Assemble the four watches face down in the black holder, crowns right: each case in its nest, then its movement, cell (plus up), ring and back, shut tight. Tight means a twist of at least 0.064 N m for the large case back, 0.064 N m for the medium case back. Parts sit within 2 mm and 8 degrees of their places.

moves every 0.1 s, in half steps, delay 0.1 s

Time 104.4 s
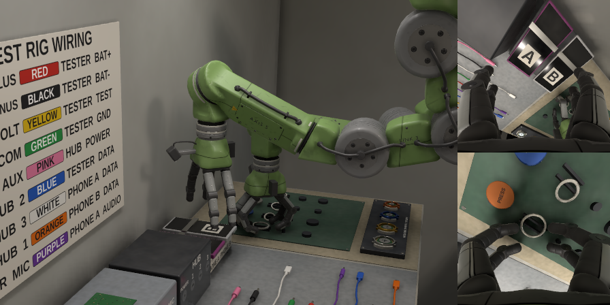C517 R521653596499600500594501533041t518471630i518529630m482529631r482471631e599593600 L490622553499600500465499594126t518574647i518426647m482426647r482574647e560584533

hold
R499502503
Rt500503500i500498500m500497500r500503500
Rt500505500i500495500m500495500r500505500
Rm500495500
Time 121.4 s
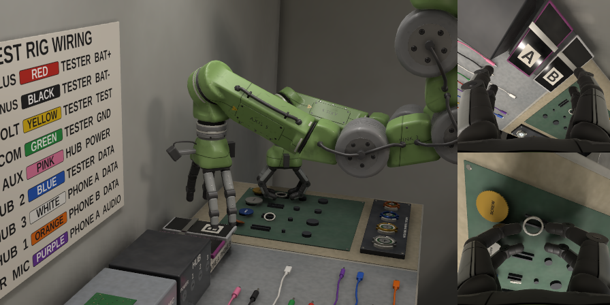C517 R537652649500600500600500503033t518475631i518525631m482525630r482476631e608595619 L490622553499600500465499594126t518574647i518426647m482426647r482574647e560583533

Ri500495500r500505500
Rt500500499i500499500m500496500r500504500
Ri500497499m500498499r500502499
Rt500501498i500495497m500496498r500504497
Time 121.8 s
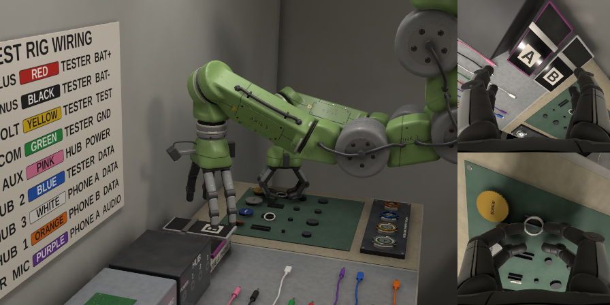C517 R537652649500600501600500503026t518479631i518521631m482519630r482481631e608595619 L490622553499600500465499594126t518574647i518426647m482426647r482574647e560583533

R499500503r500503498
R499492503t500504499i500494499m500496499r500504499
R504484500i500494499
R515478493t500505499r500503500
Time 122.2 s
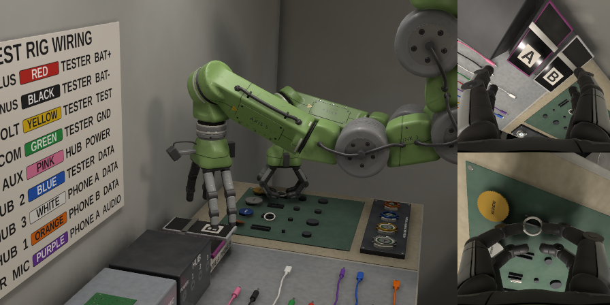C517 R537651649500600501600500503025t518478630i518520630m482515628r482485629e608595618 L490622554499600500465499594126t518574647i518426647m482426647r482574647e560583533

R531478481t500505498m500498500
R550480471i500493497m500499500
R567484461
R579488453
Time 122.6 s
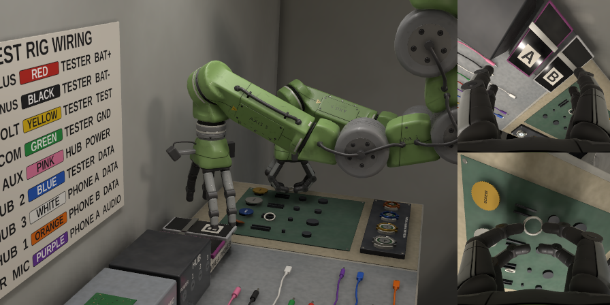C517 R545646644500600501600500502025t518479631i518520631m482514628r482487629e618596614 L490622553499600500465499594126t518574647i518426647m482426647r482574647e560583533

R587494446
R590496444t500504498i500494497m500501500r500499500
R591500446
R590502447t500503499i500495498m500501501
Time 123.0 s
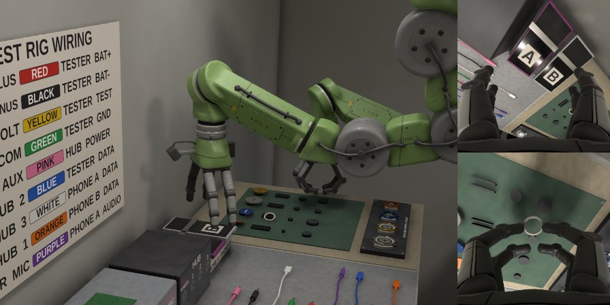C517 R564643632499600501600501503025t518479631i518520631m482514628r482487629e637599605 L490622553499600500465499594126t518574647i518426647m482426647r482574647e560583533

R591506446m500501501r500499501
R591508446t500503498
R590510447497500499500
R586514449m500501500r500499500
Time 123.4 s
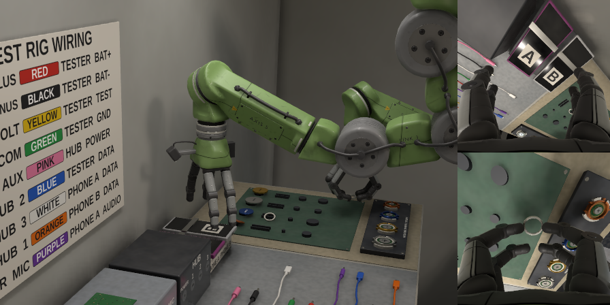C517 R583644621499600501600501502025t518479631i518520631m482515629r482486629e658599598 L490622553499600500465499594126t518574647i518426647m482426647r482574647e560583533

R578516454t500503499
R562518464
R544518475t500504498i500494497m500499499r500501499
R525520487i500493497m500498499r500502499
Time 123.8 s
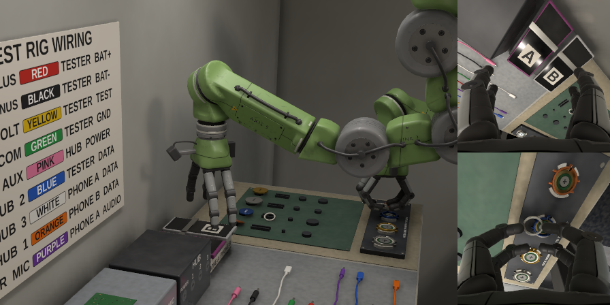C517 R598646611499600500600501503025t518479631i518520631m482516629r482485629e673598596 L490622553499600500465499594126t518574647i518426647m482426647r482574647e560583533

R511516495499500498500
hold
hold
hold
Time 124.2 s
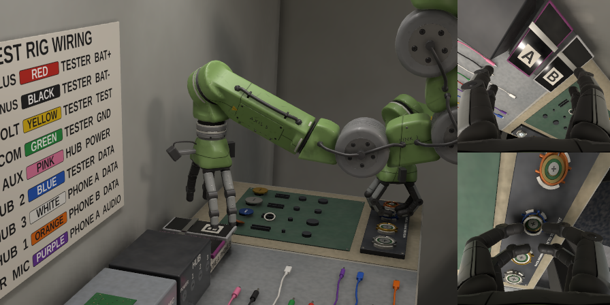C517 R600648610500600500600500502025t518479631i518520631m482514628r482487628e675598596 L490622553499600500465499594126t518574647i518426647m482426647r482574647e560583533

R499504503
R500506504
R500508504502500499500
R499508503
hold
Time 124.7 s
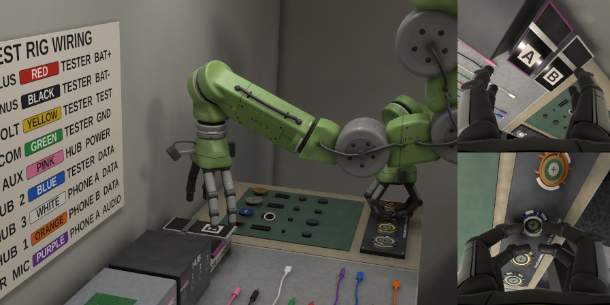C517 R600649610500600501600500502025t518479631i518520631m482514628r482487628e674599596 L490622553499600500465499594126t518574647i518426647m482426647r482574647e560583533

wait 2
R501504502t500502499i500497499
Rt500500501i500499500
Rt500499500i500501500m500501500r500499500
Rt500498500i500502500m500502500r500498500
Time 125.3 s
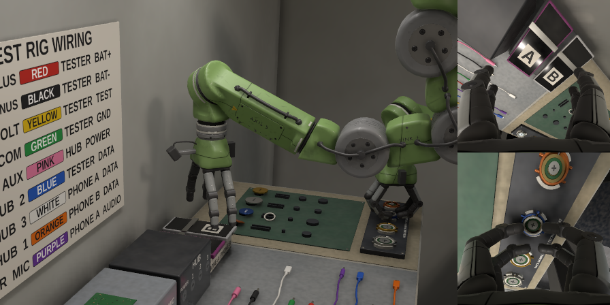C517 R600649610500600501600500502025t518479631i518520631m482514628r482487628e675599596 L490622553499600500465499594126t518574647i518426647m482426647r482574647e560583533

R500498504t500497499i500503500m500503500r500497500
R500494504t500496499i500505499m500508501r500491501
R499494503t500498500i500503500m500508502r500491502
Ri500502500
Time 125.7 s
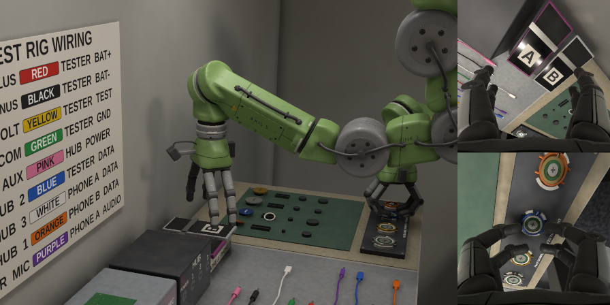C517 R600648610500600501600500502033t518475630i518524631m482520629r482480629e675598596 L490622553499600500465499594126t518574647i518426647m482426647r482574647e560583533

Rt500501500m500504501r500496501
hold
R499502503500502500500t500502499i500498499m500499500r500501500
R489496502500512500500t500502500m500499500r500501500
R476490503502526499500
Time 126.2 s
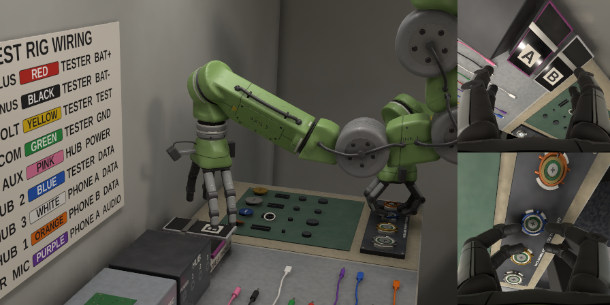C517 R600648610500600501600500501031t518476630i518524631m482523630r482477630e674598596 L490622553499600500465499594126t518574647i518426647m482426647r482574647e560583533

R458490505506544499500i500499500
R441492504509560499500
R426492506510572501500
R420494507511578503500
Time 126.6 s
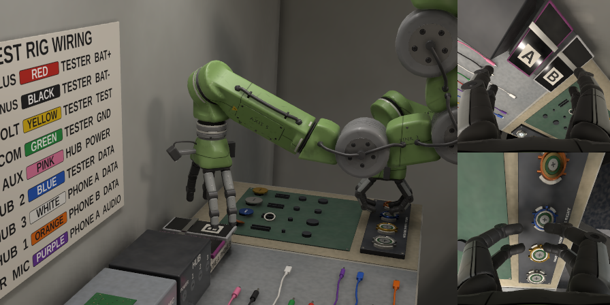C517 R592645610502600505596500472029t518477631i518522630m482523630r482478630e665600599 L490622553499600500465499594126t518574647i518426647m482426647r482574647e560583533

R416496509512582504500
R416498509513582506500
R417500511512580509500e413496504
R420500512512580509500e417490502
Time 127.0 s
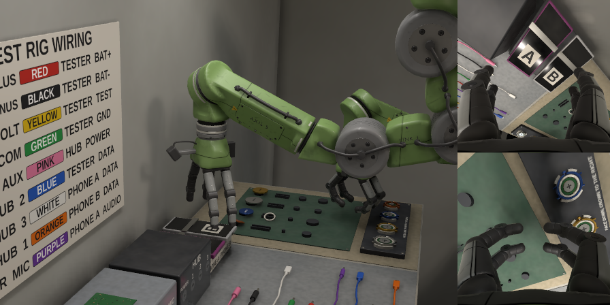C517 R573644612505599513559508419029t518477631i518522630m482523630r482478630e641603601 L490622553499600500465499594126t518574647i518426647m482426647r482574647e560583533

R423502512514580510500
R424502514515580512500
R424502514516578514500
R426502513517578516500
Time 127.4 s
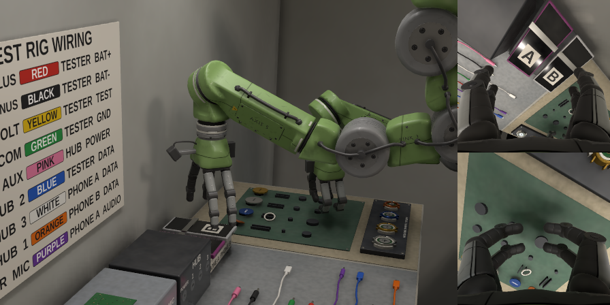C517 R556644614507598520503520402029t518477631i518522630m482523630r482478630e624602601 L490622553499600500465499594126t518574647i518426647m482426647r482574647e560583533

R428504514518578517500
R430504513517580520500
R434504511517578520500
R435506509518578522500
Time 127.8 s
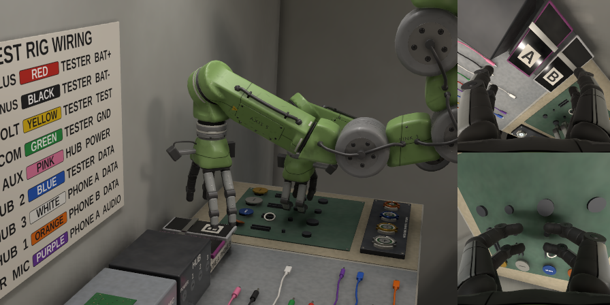C517 R541644617510596528447529420029t518477631i518522630m482523630r482478630e608601601 L490622553499600500465499594126t518574647i518426647m482426647r482574647e560583533

R438510510519576523500
R444512509517574524500
R457516506516568526500
R469516503514558522500
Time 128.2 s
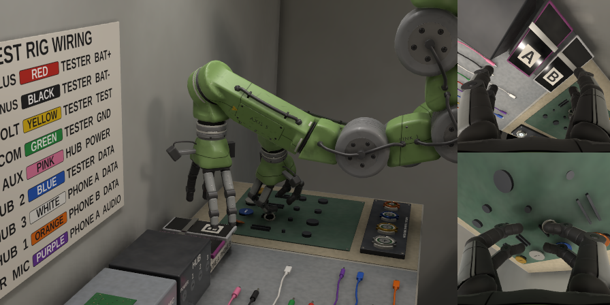C517 R529646618512593535410525464029t518477631i518522630m482523630r482478630e596598600 L490622553499600500465499594126t518574647i518426647m482426647r482574647e560583533

R482518502509540515500
R492514503506522510500
R499510503503510505500
hold
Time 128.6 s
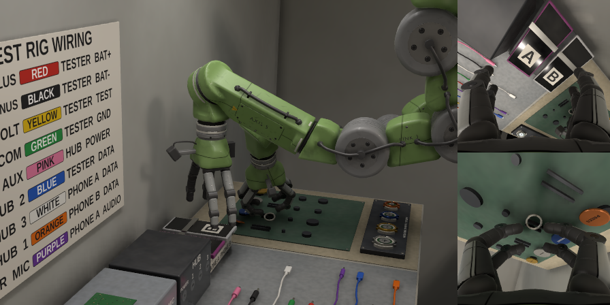C517 R525648618513592538402518490029t518477631i518522630m482523630r482478630e594597599 L490622553499600500465499594126t518574647i518426647m482426647r482574647e560583533

hold
R501512506497498499500
R503518508496498500500
R503518508
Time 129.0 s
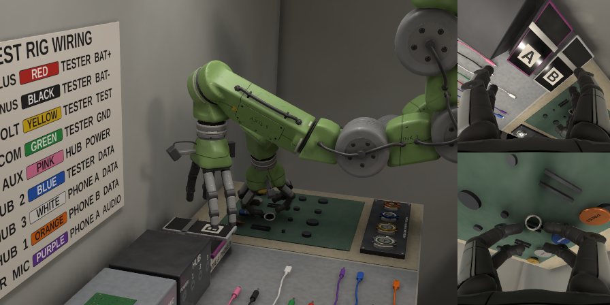C517 R526649619513592537402518490029t518477631i518522630m482523630r482478630e595598599 L490622553499600500465499594126t518574647i518426647m482426647r482574647e560583533

R501514506
hold
hold
hold
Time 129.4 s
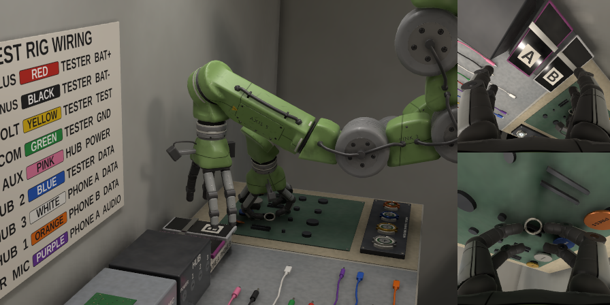C517 R526651619512592536402517490029t518477631i518522630m482523630r482478630e595598600 L490622553499600500465499594126t518574647i518426647m482426647r482574647e560583533

Rt500505500i500495500m500495500r500504500
hold
Ri500495500r500505500
Rt500499500i500499500m500496500r500504500
Rt500500499i500497499m500498499r500502499
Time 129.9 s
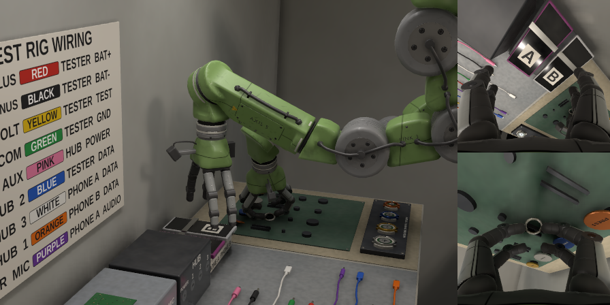C517 R526651619512592536402517490022t518481631i518519631m482518630r482482630e595598600 L490622553499600500465499594126t518574647i518426647m482426647r482574647e560583533

Rt500502498i500495497m500496498r500503498
R499500503
R499492503t500504499i500494498m500496499r500503499
R499490503
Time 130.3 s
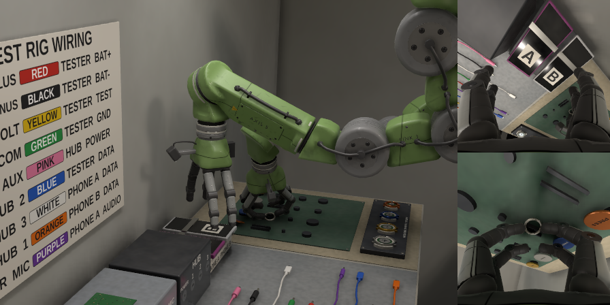C517 R526651619512592536402517490021t518480630i518518630m482514629r482485629e595598600 L490622553499600500465499594126t518574647i518426647m482426647r482574647e560583533

R501494502i500494498r500502500
Rt500504498
hold
hold
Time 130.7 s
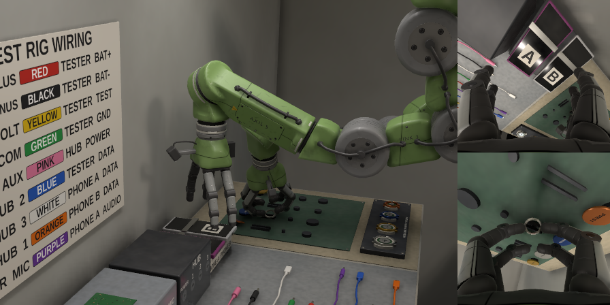C517 R526649619512592536402517490021t518481631i518518631m482512628r482487628e595598600 L490622553499600500465499594126t518574647i518426647m482426647r482574647e560583533

R510492505497498499500
R522482510494494499500
R543480513492486498500
R563484518488482496500
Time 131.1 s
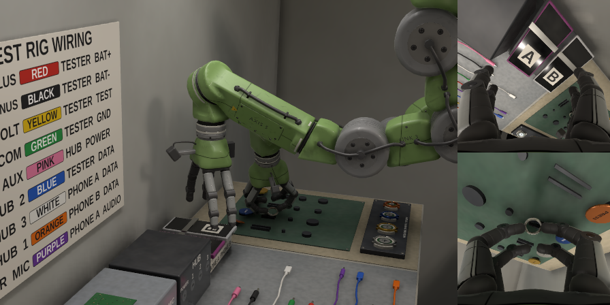C517 R529646620511593534402517486021t518481631i518518631m482512628r482487628e600601601 L490622553499600500465499594126t518574647i518426647m482426647r482574647e560583533

R579488522487478494500
R589490522485476495500
R595494524485476495500
R597498524485476495500
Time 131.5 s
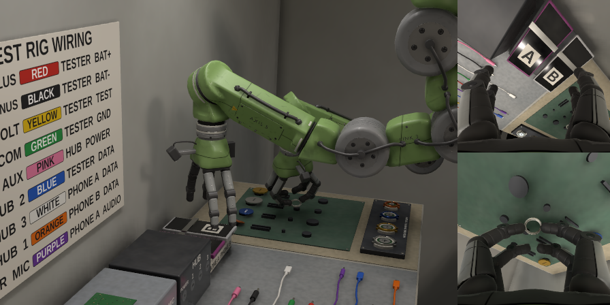C517 R546643624508596527407517468021t518481631i518518631m482512628r482487628e617606604 L490622554499600500465499594126t518574647i518426647m482426647r482574647e560583533

R597502524486476497500
R596504523486476497500
R596504523486476497500
R596506523485476498500
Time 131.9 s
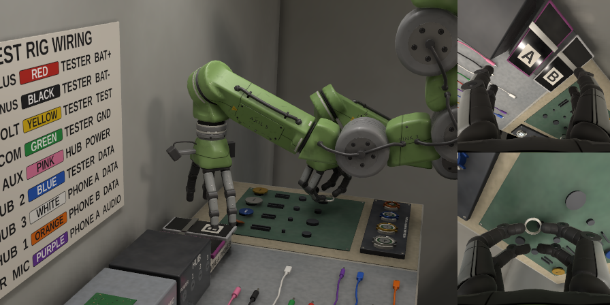C517 R566642628505598518414514451021t518481631i518518631m482512628r482487628e636608604 L490622553499600500465499594126t518574647i518426647m482426647r482574647e560583533

R597510524486476500500
R597512524487474498500
R595512521487474498500
R590514520488476500500
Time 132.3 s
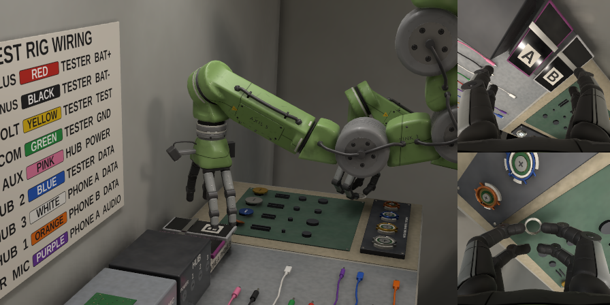C517 R587643632502600509425507435021t518481631i518518631m482512628r482487628e653608599 L490622553499600500465499594126t518574647i518426647m482426647r482574647e560583533

R574518518488478500500
R556518515491480501500
R535518511493486500500
R519516505496492500500
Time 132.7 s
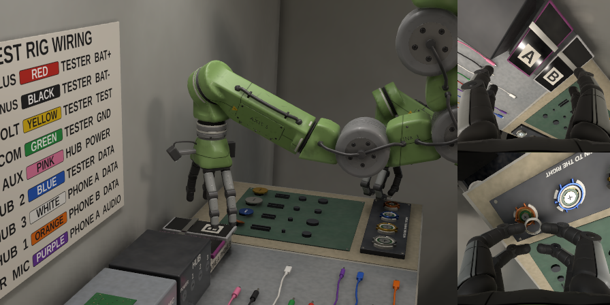C517 R600646634500600502435501424021t518481631i518518631m482512628r482487628e660607593 L490622553499600500465499594126t518574647i518426647m482426647r482574647e560583533

R509512504
hold
hold
hold
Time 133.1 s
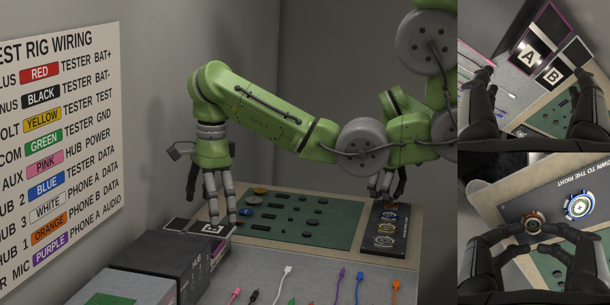C517 R603647635500600500438500422021t518481631i518518631m482512628r482487628e661608591 L490622553499600500465499594126t518574647i518426647m482426647r482574647e560583533

R499506503501500497500
R499508503
R499510503
R499510503
R499508503
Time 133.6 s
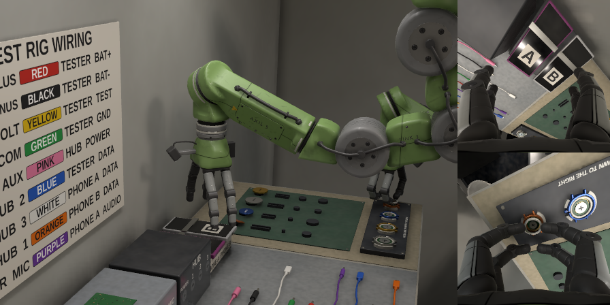C517 R603648635501600500438501422021t518481631i518518631m482512628r482487628e661608591 L490622553499600500465499594126t518574647i518426647m482426647r482574647e560583533

hold
hold
R499504503t500503498i500495498
R499506503t500501499i500498499
Rt500499500i500501500m500501500r500499500
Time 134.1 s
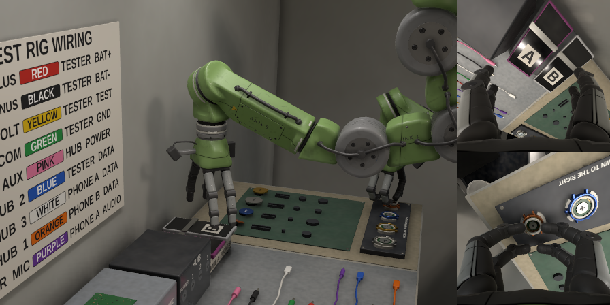C517 R602649635501600500438501422021t518481631i518518631m482512628r482487628e661608591 L490622553499600500465499594126t518574647i518426647m482426647r482574647e560583533

Rt500498500i500502500m500502500r500498500
R501498502t500497500i500503500m500503500r500497500
R501492502t500496500i500504500m500508501r500493501
Rt500498500
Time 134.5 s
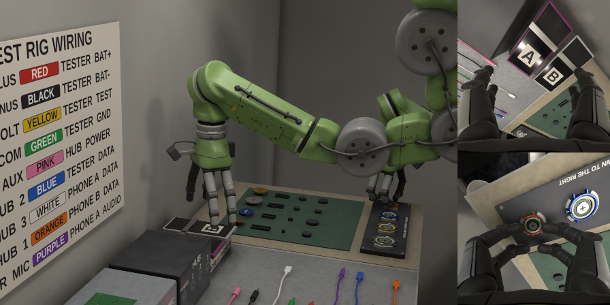C517 R603649635501600500438501422025t518478631i518520631m482514628r482485628e661608591 L490622553499600500465499594126t518574647i518426647m482426647r482574647e560583533

R499500503m500506502r500494502
Rt500501500
Rm500502501
R500504504
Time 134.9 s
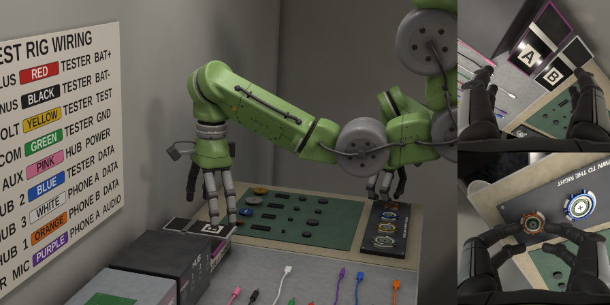C517 R603648635501600500438501422029t518477631i518522631m482521630r482478630e661608591 L490622553499600500465499594126t518574647i518426647m482426647r482574647e560583533

R506504510
R511504517
R514504522
R515506524
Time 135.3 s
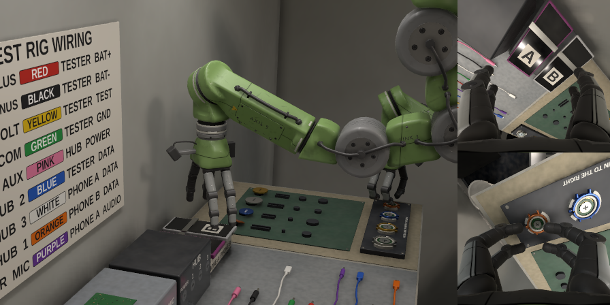C517 R604648637501600500438501422028t518478631i518522631m482522630r482478630e660608591 L490622553499600500465499594126t518574647i518426647m482426647r482574647e560583533

R512508519
R506510510
R501512506
R499512503
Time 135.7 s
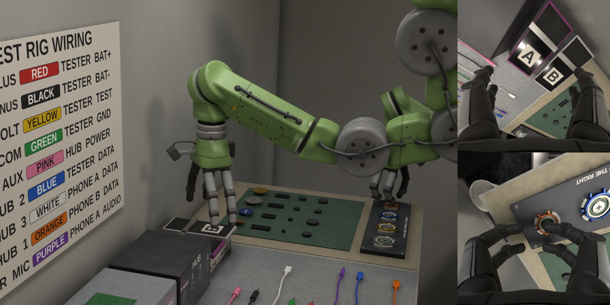C517 R606649640501600500438501422028t518478631i518522631m482522630r482478630e660608590 L490622553499600500465499594126t518574647i518426647m482426647r482574647e560583533

R499510503
R501508502
R501508502
R501508502
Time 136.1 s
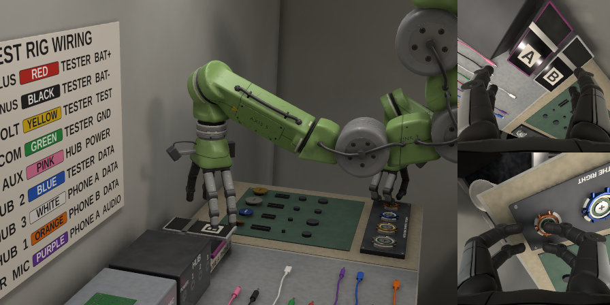C517 R606650640501600500438501422028t518478631i518522630m482522630r482478630e660608590 L490622553499600500465499594126t518574647i518426647m482426647r482574647e560583533

R501506502
R501502502i500501502
R501496502
R499490503
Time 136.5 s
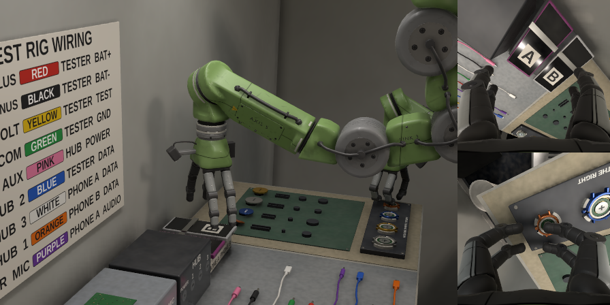C517 R606650640501600500437501422028t518478631i518522630m482522630r482478630e660608590 L490622554499600500465499594126t518574647i518426647m482426647r482574647e560583533

R495488508
R490490511
R487492513i500499499
R488496512
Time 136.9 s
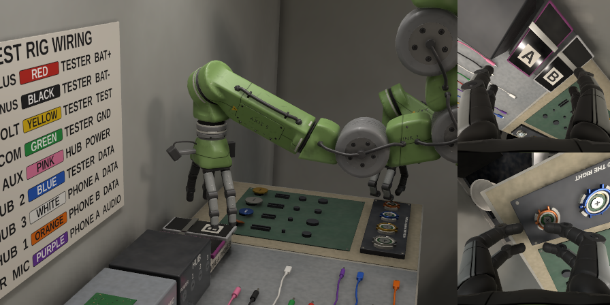C517 R604647641501600500438501422029t518478631i518523631m482522630r482478630e658607592 L490622553499600500465499594126t518574647i518426647m482426647r482574647e560583533

R494500509
hold
hold
R485498502498492501500t500497500i500503500m500503500r500497500
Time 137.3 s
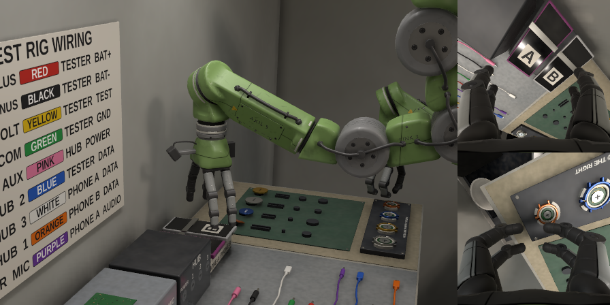C517 R604646642501600500438501422028t518478631i518522630m482522630r482478630e657607593 L490622553499600500465499594126t518574647i518426647m482426647r482574647e560583533

R468492501498484501500t500492500i500509500m500509500r500491500
R446490500500472500500t500491500m500509500r500491500
R429494499500460500500t500494500
R415496499498452501500i500503500
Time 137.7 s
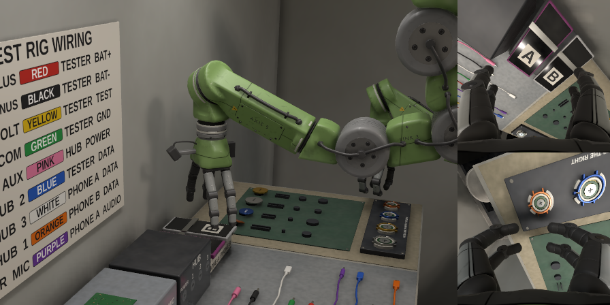C517 R593644641501600500454501411044t518469631i518530631m482530631r482470631e651606598 L490622553499600500465499594126t518574647i518426647m482426647r482574647e560583533

R405496498498448501500
R402498497498448501500
R402500497499448503500
R403500499499448503500
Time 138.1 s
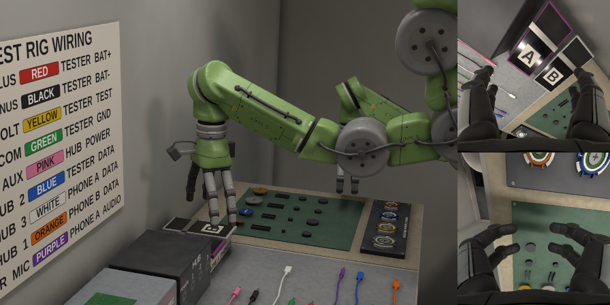C517 R573643640501600500490500400046t518469631i518531631m482531631r482469631e637604607 L490622554499600500465499594126t518574647i518426647m482426647r482574647e560583533

R403502499499446503500
R405502498499446503500
R404504496499446503500
R405506498499448503500
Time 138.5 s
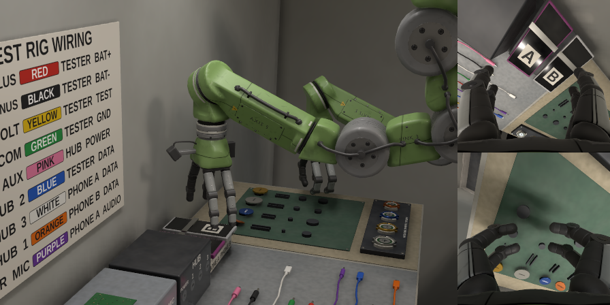C517 R553643639501600500529499404046t518469631i518531631m482531631r482469631e621601612 L490622554499600500465499594126t518574647i518426647m482426647r482574647e560583533

R406506500499448503500
R406508500499448503500
R408510500499446503500
R413512500499446503500e431456510 Le499502498
